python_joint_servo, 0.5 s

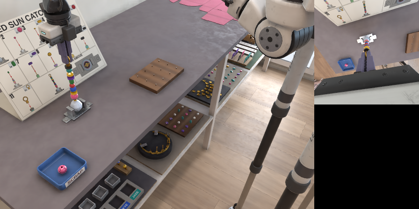R joints 41 108 -99 82 -71 84 65, 824 -3 217, 0 0 -100, -45 -89 0, 4. Torso joints 664. Camera 448 711 696, 10 -75 -65, -99 -16 3
arm.servo_j([0.718, 1.878, -1.730, 1.434, -1.244, 1.464, 1.138])
arm.gripper.move(0.004)
torso.move(0.664)

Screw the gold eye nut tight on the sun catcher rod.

arm.servo_j([0.726, 1.810, -1.654, 1.429, -1.317, 1.527, 0.102])
arm.gripper.move(0.034)
